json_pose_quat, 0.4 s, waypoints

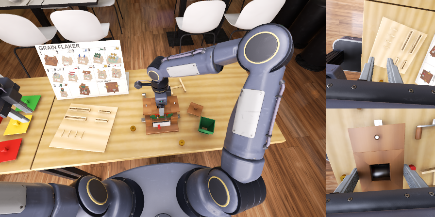R 442 -39 135, -1 -1 -100, 100 1 -1, 89. L 342 421 297, 0 -1 -100, 100 5 0, 26. Base. Camera 41 -7 733, 53 -6 -84, -11 -99 0
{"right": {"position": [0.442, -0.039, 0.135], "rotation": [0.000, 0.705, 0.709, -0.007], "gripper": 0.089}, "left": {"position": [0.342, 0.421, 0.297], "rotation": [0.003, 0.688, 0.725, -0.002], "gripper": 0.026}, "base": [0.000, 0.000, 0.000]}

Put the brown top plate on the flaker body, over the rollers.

{"right": {"position": [0.442, -0.039, 0.134], "rotation": [-0.002, 0.705, 0.709, -0.004], "gripper": 0.100}}
